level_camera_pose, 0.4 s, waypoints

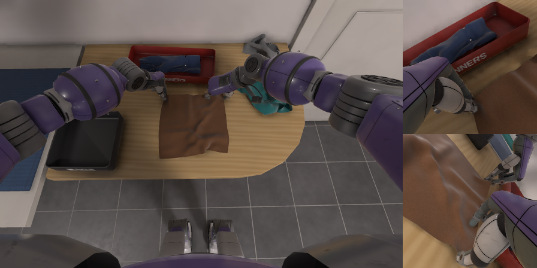R 61 624 430, 1 97 26, -100 1 0, 31, tips 15 17 124, 15 82 125, 6 43 74, -10 40 66. L -139 617 429, 16 97 -16, -10 -14 -99, 0, tips 14 -42 126, 16 -52 126, 6 -45 62, -10 -43 56. Base. Head 0 66. Camera 639, 0 91 41, 100 0 0
R515656357501597526400501500031t500500500i500500500m500500500r500500500 L465654357516597484490486401000t500500500i500500500m500500500r500500500 B500500500 E500500

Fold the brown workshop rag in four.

R517656357501597526400501500004t501521497i501481498m500500498r500500497 Lt503479492i504520491m500500501 E500499
